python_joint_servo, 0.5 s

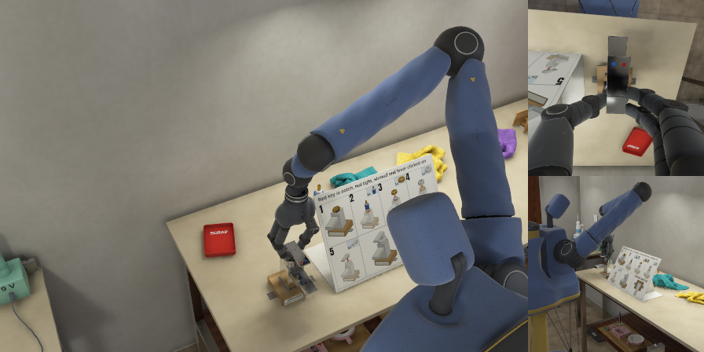R joints 137 24 -112 129 -59 31 114, 533 -15 182, 0 4 -100, 14 99 4, 25, tips 0 -24 175, 15 23 178, -15 24 178. Torso joints 524. Camera -303 623 1316, 64 -42 -64, -56 -83 -2
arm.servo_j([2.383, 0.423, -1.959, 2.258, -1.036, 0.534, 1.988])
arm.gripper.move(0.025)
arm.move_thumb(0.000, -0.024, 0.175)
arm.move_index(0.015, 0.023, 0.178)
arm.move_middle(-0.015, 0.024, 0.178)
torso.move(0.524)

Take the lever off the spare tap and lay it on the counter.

arm.servo_j([2.434, 0.425, -1.944, 2.217, -1.055, 0.610, 1.959])
arm.gripper.move(0.010)
arm.move_thumb(0.000, 0.010, 0.157)
arm.move_index(0.015, -0.005, 0.165)
arm.move_middle(-0.015, -0.006, 0.166)
